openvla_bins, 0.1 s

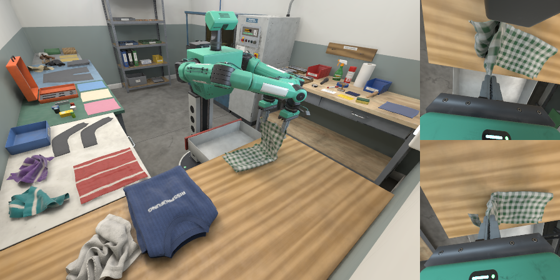R 402 -55 1035, -8 81 58, -81 28 -51, 3. L 323 -120 1120, -4 84 54, -82 29 -50, 3. Base. Camera 1555, 3 -82 -58

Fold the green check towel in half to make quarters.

128 128 128 128 128 128 11 128 128 128 128 128 128 11 128 128 128
